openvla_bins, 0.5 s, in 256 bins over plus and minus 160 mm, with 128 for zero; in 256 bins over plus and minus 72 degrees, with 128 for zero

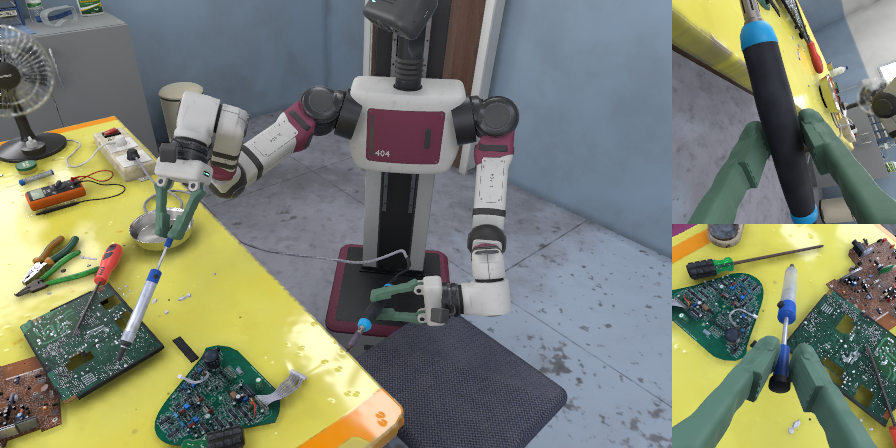R -280 11 805, -19 97 -13, -95 -14 29, 9. L 84 156 929, -98 9 20, -17 -91 -39, 23. Camera 703, -1 -82 -57

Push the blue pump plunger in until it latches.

128 128 128 114 201 118 0 128 128 128 128 128 128 0
